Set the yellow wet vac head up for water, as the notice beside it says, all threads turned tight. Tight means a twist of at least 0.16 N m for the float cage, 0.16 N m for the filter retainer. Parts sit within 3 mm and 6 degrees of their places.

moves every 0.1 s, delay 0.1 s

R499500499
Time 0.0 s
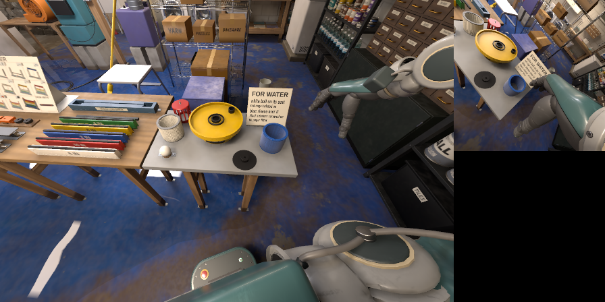C553 R570569333499600500470499595096t515488623i521606624m504606625r487607622l472604602e610511234

B504501500
B516504500
R498500501 B530507500
B541510500
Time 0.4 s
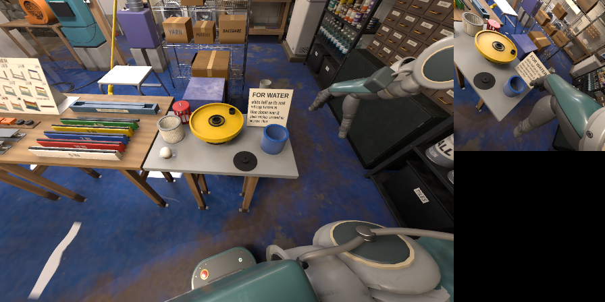C552 R570569333499600501470499595096t515488623i521606624m504606625r487607622l472604602e610511235

B546511501
B543510501
B534508500
B520505500
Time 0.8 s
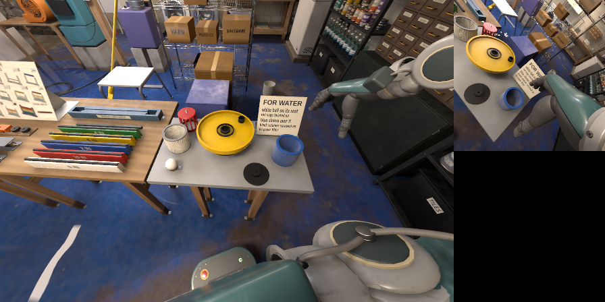C553 R570570332499600500470500595096t515488623i521606624m504606625r487607622l472604602e612511232

hold
hold
hold
hold
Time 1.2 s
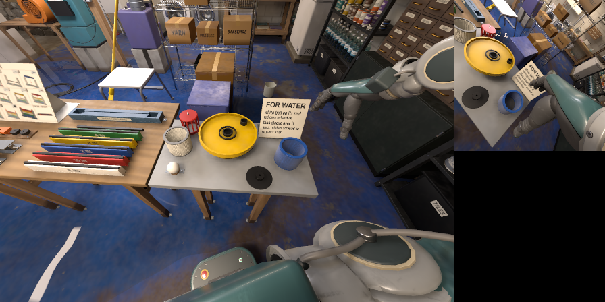C553 R570569332499600501470499595096t515488623i521606624m504606625r487607622l472604602e610511234

hold
hold
hold
hold
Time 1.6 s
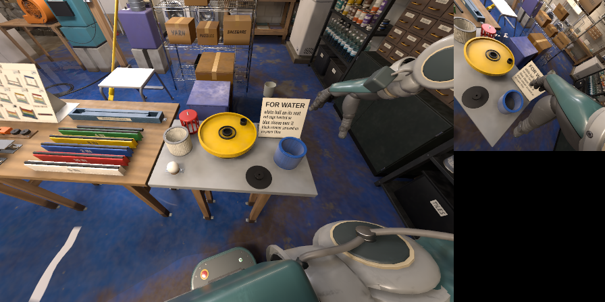C553 R570569333499600500470499595096t515488623i521606624m504606625r487607622l472604602e610511234

hold
R499500500
R498501501500500501500
R497503503500500502500
R496506505500499503500e508513507
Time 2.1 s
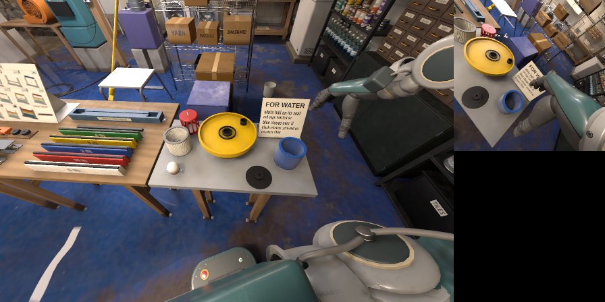C553 R570570333499600500470499595096t515488623i521606624m504606625r487607622l472604602e611511235

R495509507500498504500e511519510
R493511509500498506500e512521512
R490512510500498507500e512523515
R487514512499498507500e512526519
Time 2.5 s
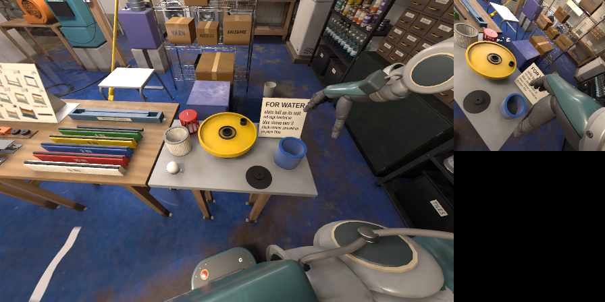C553 R568573336492600500468497595096t515488623i521606624m504606625r487607622l472604602e614518239

R484517514499497507500e511529523
R480519515499496508500e510532526
R475521516499495508500e508533530
R470522517499494508500e505534534
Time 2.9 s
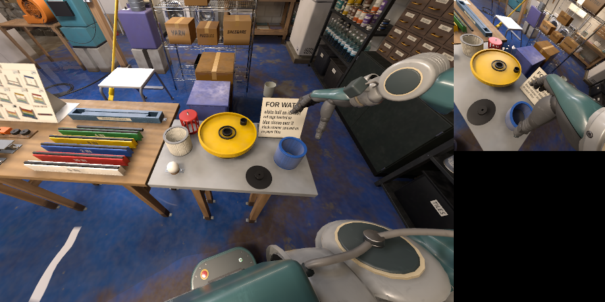C553 R561581342481598498464495593096t515488623i521606624m504606625r487607622l472604602e619530249

R465522518499493508500e502533536
R459521517499492507500e497533541
R453521515498491506500e494533544
R448520514499490506500
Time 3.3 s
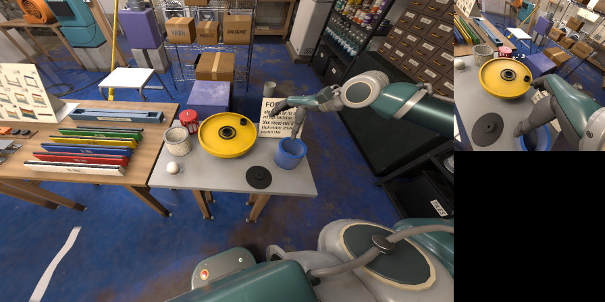C553 R546590350470595493455492589096t515488623i521606624m504606625r487607622l472604602e620545265

R443519512499489505500
R440518508499488503500e478523549
R437515505500487502500e473517548
R435512502502487501500e468514547
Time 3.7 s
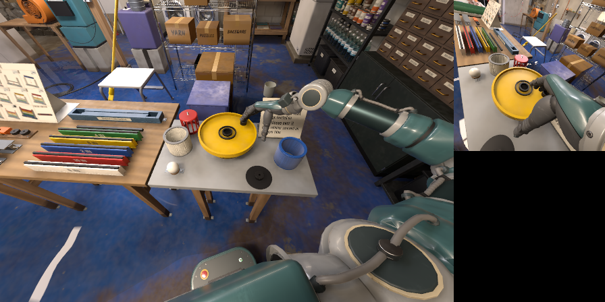C553 R521599355465592484441491580096t515488623i521606624m504606625r487607622l472604602e612558286

R435512498502487499500e466511544
R436509495503487498500e462506542
R437507491504486497500e458501540
R439507488505486496500e457498536
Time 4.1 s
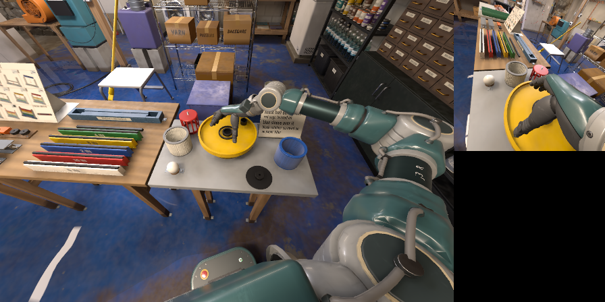C553 R494604355470593480426490567096t515488623i521606624m504606625r487607622l472604602e597562307

R443506487505487495500e456495532
R448505486506488495500e457493527
R452505484507488495500e458489523
R457505484507489495500e459489519
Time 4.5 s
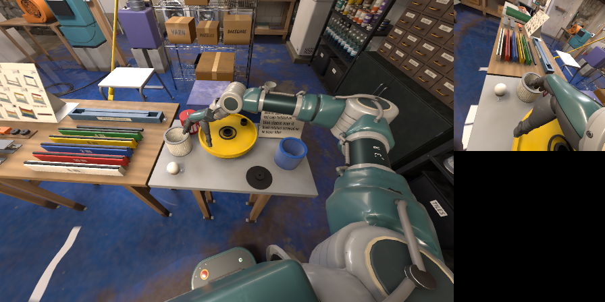C553 R469608350481596482413492549096t515488623i521606624m504606625r487607622l472604602e578560321

R462504485507490495500e462488515
R466503486507490495500e464487512
R471503486507491495500e468489509
R476503488506493495500e472489506
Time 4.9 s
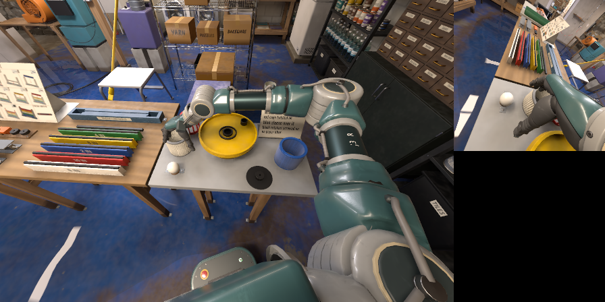C553 R452610345491599489406495534096t515488623i521606624m504606625r487607622l472604602e561554329

R480503490506494496500e475490505
R483502492505495497500e479493503
R488502493504496498500e484495502
R492502494e489497501
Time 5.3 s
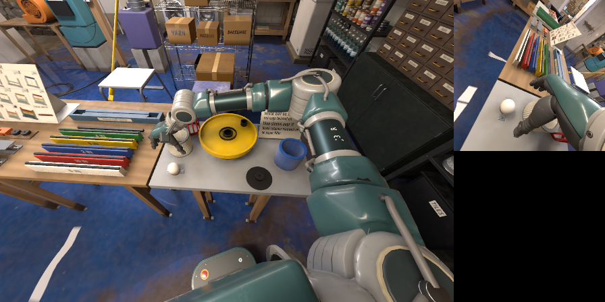C553 R444612341498600497403499524096t515488623i521606624m504606625r487607622l472604602e549551331

R495499497502499499500
hold
R499499499500500500500
hold
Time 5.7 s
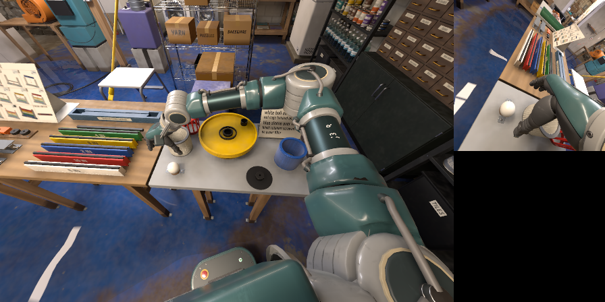C553 R442612340500600500402500522096t515488623i521606624m504606625r487607622l472604602e546549331

hold
hold
R500500498
R499499497
R499499497
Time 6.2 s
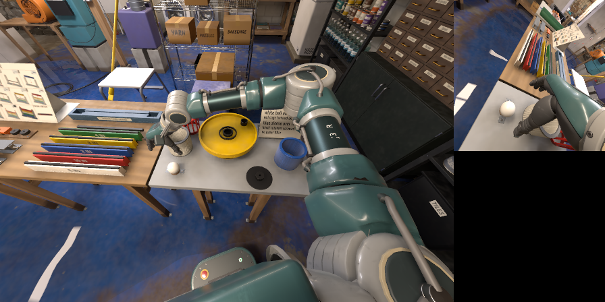C553 R442612340500600500402500522096t515488623i521606624m504606625r487607622l472604602e546549331

hold
hold
hold
R499504497t500505501i500495501m500494500r500495500l500496502
R499510496t500511501i500489501m500489500r500489500l500492504
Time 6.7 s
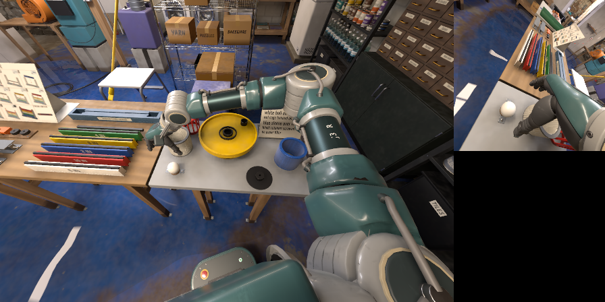C553 R441612340500600500402500522096t515488623i521605624m504606625r487606622l472604602e546549331

R498519495t500511501i500487501m500488500r500488500l500493504
R498527495t500505501i500498500m500499500r500494500
R498535496t500516501i500493501m500497500r500495500l501495502
R499537497t500504500i500497500m500496500l501500500e493519500
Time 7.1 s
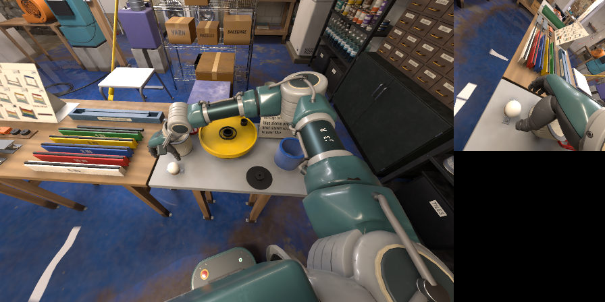C553 R441622338500600500402500522081t515500625i521595626m504596625r488594622l472596607e545553331

R499535498t500510500i500494500l500498501e493516500
R499531499t500495499i500503499m500499500
R500524499t500503500i500499500m500498500
R500519499t500495499i500501500m500499500
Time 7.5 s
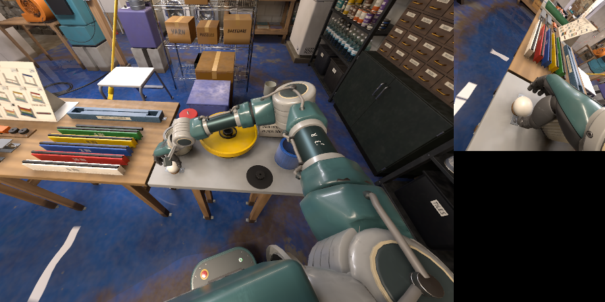C553 R441635338500600500402500522070t515507625i521591626m504592625r488591622l472594608e543559331

R500513498
R500508498
R499503499
hold
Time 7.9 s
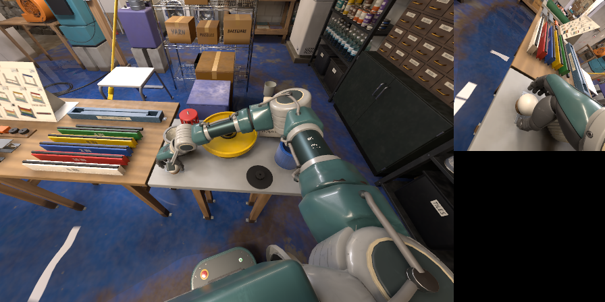C553 R441640338500600500402500522072t515503624i521590626m504591625r488591622l472593608e542563331

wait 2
Rt500506500i500497500m500495500r500495500l500496501
hold
Rt500506500i500497500m500495500r500495500l500496501
Rt500505500i500497500m500495500r500495500l500494500
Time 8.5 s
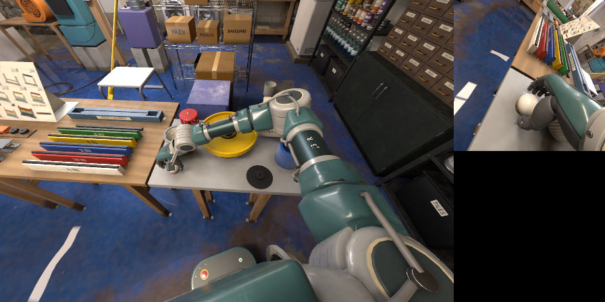C553 R441640338500600500402500522065t515507624i521588626m504587625r488588622l472589609e542564331

Rt500505500i500497500m500495500r500495500l500494500
Rt500504500i500497500m500495500r500495500l500495500
Rt500504500i500497500m500495500r500495500l500495500
Rt500504500i500496500m500495500r500495500l500494500
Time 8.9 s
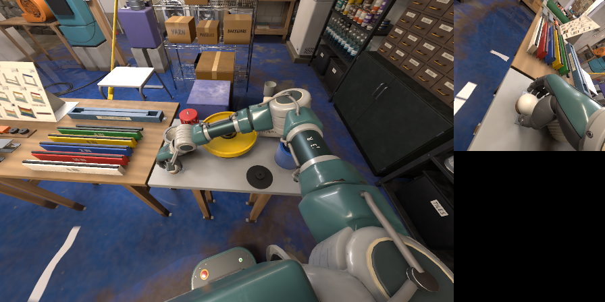C553 R441640338500600500402500522055t515513624i521585626m504581625r488582622l472583609e542564331

Rt500499500i500496500m500495500r500495500l500495500
Ri500496500m500499500r500495500l500495500
Ri500495500r500495500l500495500
Ri500495500r500495500l500495500
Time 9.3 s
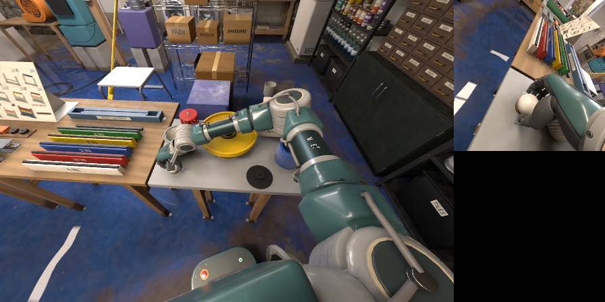C553 R441640338500600500402500522051t515513624i521580626m504577626r488575622l472576609e542564331

Ri500494499r500495500l500495500
Ri500494500r500495500l500495500
Rt500505500i500498500m500499500r500501500l501502500
Rt500510499i500497499m500497499r500502500
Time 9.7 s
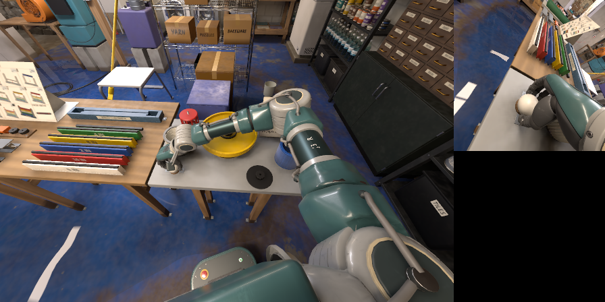C553 R441640338500600500402500522049t515512624i521575626m504577626r488569622l472569609e542564331

Rt501514499i500494499m500496499
Rt501512499i500493499l500501500
R500496499t501512499i500492499m500495499r500499500l500499500
R500490499
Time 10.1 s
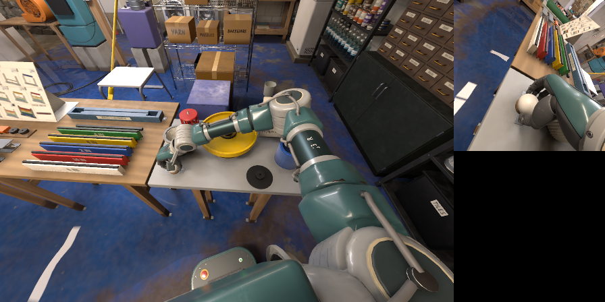C553 R441640338500600500402500522046t515515624i521575626m504577625r488571622l473572609e542564331

R502478501
R506465503501502500500
R515456508501505500500
R526453515500508500500
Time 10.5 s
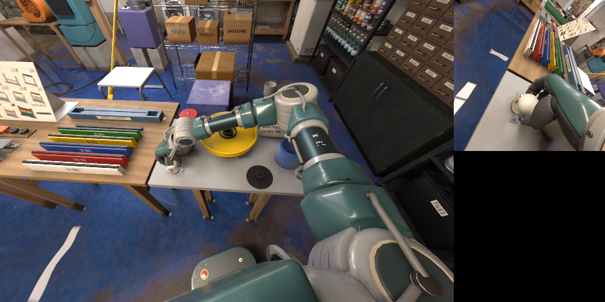C553 R442631339500600500403500523046t515515624i521575626m504576625r488570622l473571609e545559331

R535457521499510500500e536472494
R541465525499511499500
R545473528500512499500
R548480530500513499500
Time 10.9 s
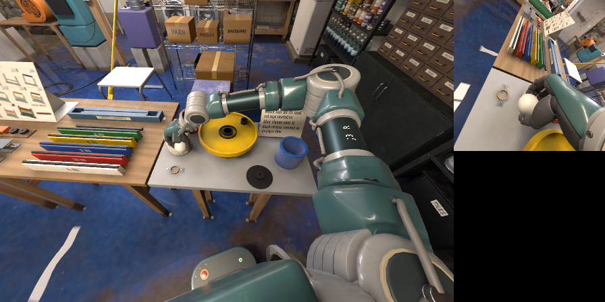C553 R457613348500600500407500537046t515515624i521575626m504576625r488570622l473571609e560548329

R550487530500513500500e537494485
R550491531500513500500
R550495530500512499500
R549499530500511499500
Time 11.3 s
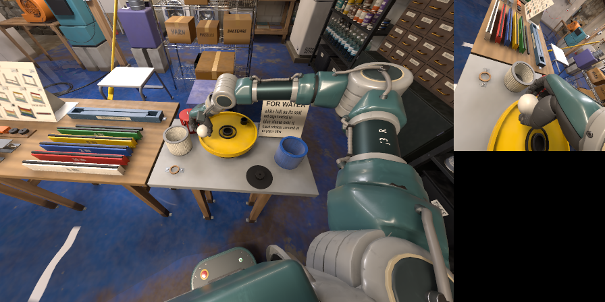C553 R479606361500600500416500554046t515515624i521575626m504576625r488570622l473571609e577545322

R544502527501509500500
R536504522501507500500e517503489
R525505515500505499500e510500493
R515505509
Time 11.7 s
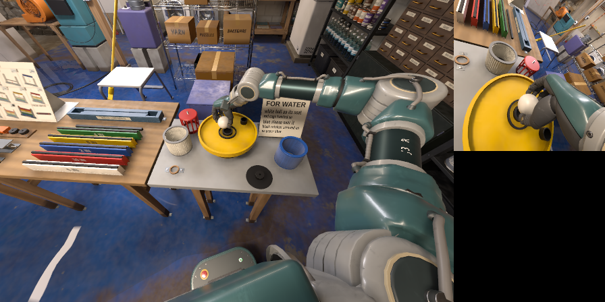C553 R498607373500600500424500566046t515515624i521575626m504576625r488570622l473571609e587547316

R507504504
hold
hold
hold
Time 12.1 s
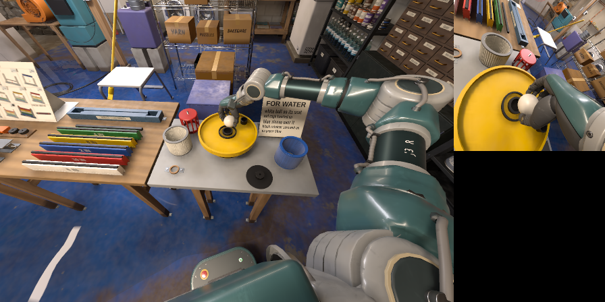C553 R503609376500600500426500567046t515515624i521575626m504576625r488570622l473571609e588547315

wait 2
R496503497
R492508496
R493515496
R497518498
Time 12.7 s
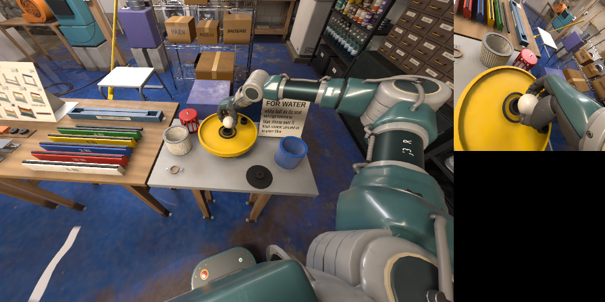C553 R501610376500600500426500567046t515515624i521575626m504576625r488570622l473571609e587548315

R499514498
R499508498
R499504498
hold
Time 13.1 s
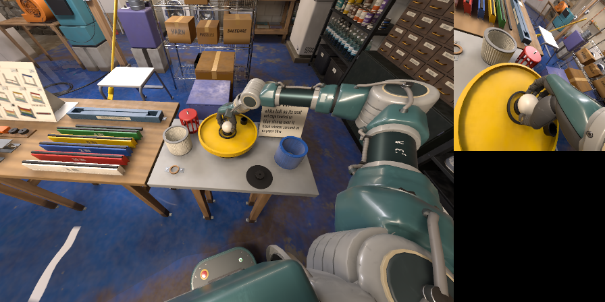C553 R500617375500600500426500567046t515515624i521575626m504576625r488570622l473571609e587550316

hold
Rt502512499i499492499m500496500
Rt501505501i499502500m501500500
Rt499488501i499523497m500513499r499511501l499504500
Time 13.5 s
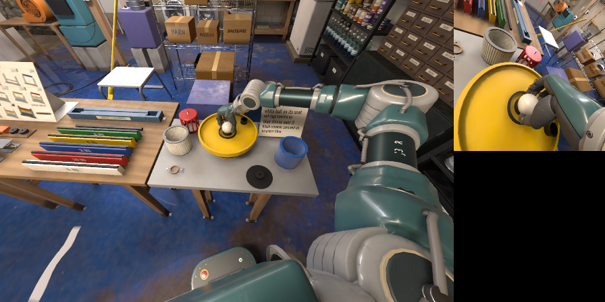C553 R500617375500600500426500567046t515515624i521575626m504576626r488570622l473571609e587550316

Rt500463492i500542489m500532494r499529498l497520498
Rt501454484i500542486m500547485r500547490l496535491
R499499499t499467484i501531484r501542486l497541480
Rt497484487i500515490m500518491r501526488l500528481
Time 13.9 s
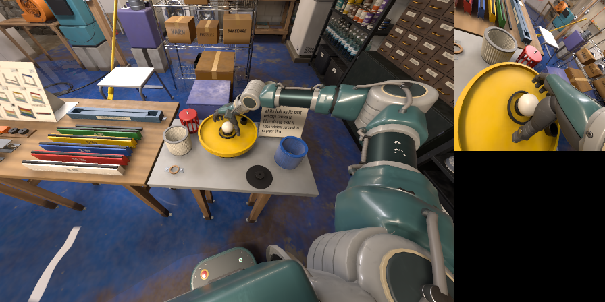C553 R500617375500600500426500567096t516474616i521619614m504617616r487609617l469601604e587550316

Rt499494494i500507495m500508495l502514487
Rt501497497r500508495l501508491
R499498499t501501501i500498502m500498502r500499502l501499501
R498493500t501508507i500492507m500490508r500492507l502492508
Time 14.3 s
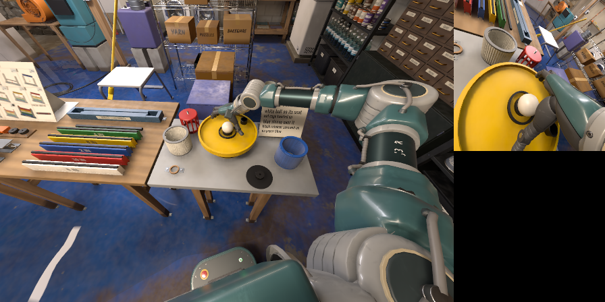C553 R500617375500600500426500567096t515464607i521630607m504629609r488628607l470623585e587550316

R495486502501501501500t500512510i500489510m500488510r500487509
R484480508501502501500t500511508i500489509m500489508r500494504l501492507
R471478516500504500500t500508504i500494504m500495503r500495503l500497503e473490516
R458483525500507499500t500505502i500494503m500497502r500497502l500498502e457489523
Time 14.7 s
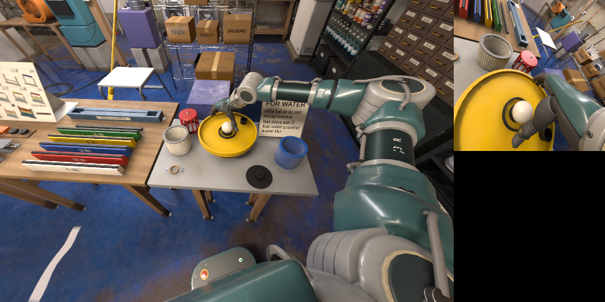C553 R495611378499600501427499569096t515476617i521617618m504616620r488617615l472613596e584549318

R450490530500510499500t500499500m500499500l500499501e446495525
R447497532500512500500t500497498i500495503m500497501e441499522
R448502532501513500500t500497499i500499501m500499501e437503518
R450505530501513500500t500502501i500501499m500501500e435506513
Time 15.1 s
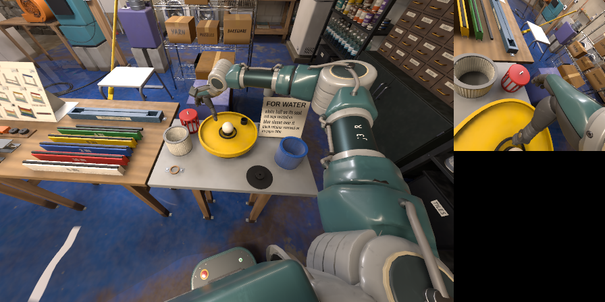C553 R475608392500600499439501579096t515477617i521612620m504613621r488614617l472612597e563546328

R453508528501512500500t500506503i500499500m499500500
R460510524501509500500t500503501i500501500m499500500
R469511518501506500500t500502501i500499501m500499501
R481510511501504500500t500499500i500501500m501500500
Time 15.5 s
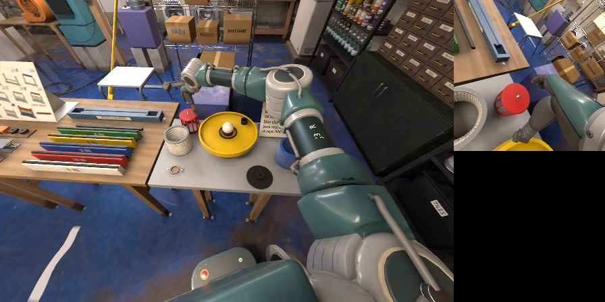C553 R456611403500600499451501587096t515481619i521613620m504614621r488614617l472612597e536550331

R490508506502503500500
R496504502
hold
hold
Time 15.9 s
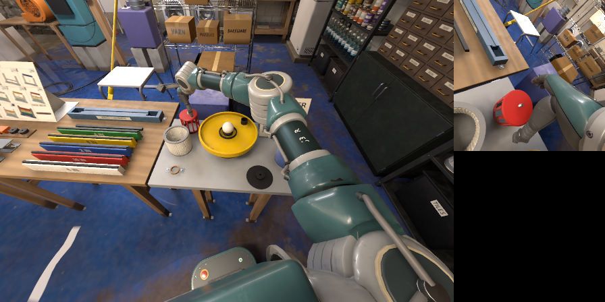C553 R452614406500600501455500589096t515480619i521613620m505614621r488614617l472612597e526553331

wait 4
R499504497499500500500
R498509496
R497516496
R497522496500499500500
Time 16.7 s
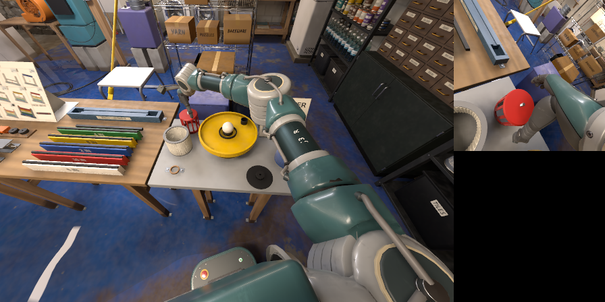C553 R452616406500600500455500589096t515480619i521613620m505614621r488614617l472612597e526554330

R498522497
R500519498
R500512498
R499507498
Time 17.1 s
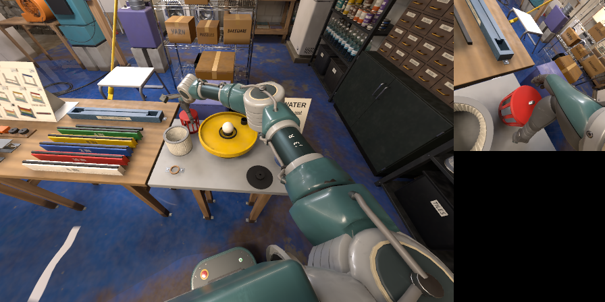C553 R451625405500600499454501589096t515480619i521613620m505614621r488614617l472612597e524560330

R500502499
hold
R500499498
hold
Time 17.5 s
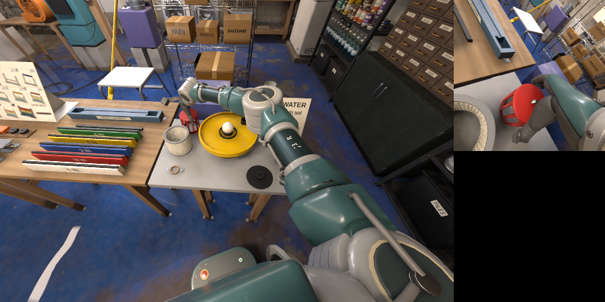C553 R451627406500600499454500589096t515480619i521613620m505614621r488614617l472612597e524561330

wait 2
Rt500506503i500494503m499496503r500496503l500495504
hold
Rt500506503i500494503m500495503r500496503
Rt500504502i500495502m500494502r500495502l500494504
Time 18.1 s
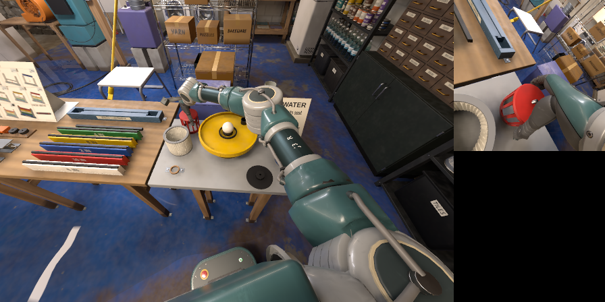C553 R451627405500600499454500589096t515485622i521608623m504610624r488611620l472607600e524561330

Ri500496502m500494502r500494502
Rt500504502m500495501r500494501l500496502
Rt500504501i500498501m500495500r500495500l500496502
Rt501500500i500502500m500496500r500495500l501500500
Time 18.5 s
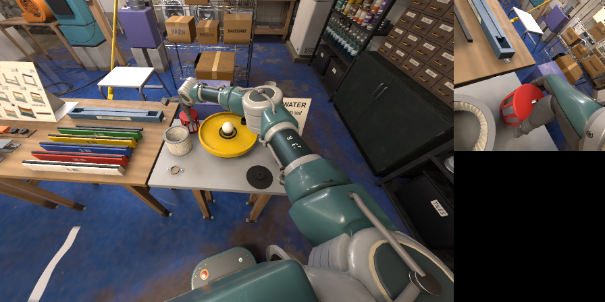C553 R451627405500600499454500589096t515488623i521605624m504603626r488604622l472601604e524561330

Rm500495500r500495500l500502499
Rm500495500r500495500l500501499
Rt500501501m500495500r500495500l500497502
Rt499512503i500495501m500499500r499500500l500497501
R500500498t499521505i500491503m500497501
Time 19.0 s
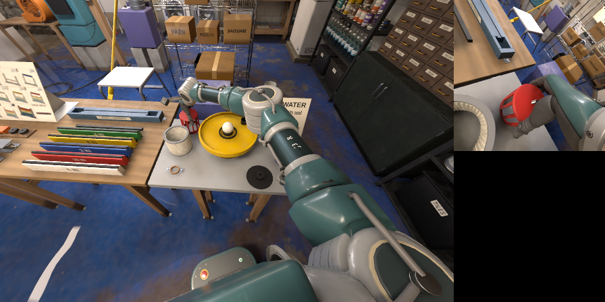C553 R451627405500600499454500589096t516487623i521606624m504598625r488596621l472599605e524561330

Rt500526504i500488503m500495500
R500497498m500494500
R500491499501500500500t501522503m500492500e499493501
R501478498501499500500t501518503i499488503m500489500
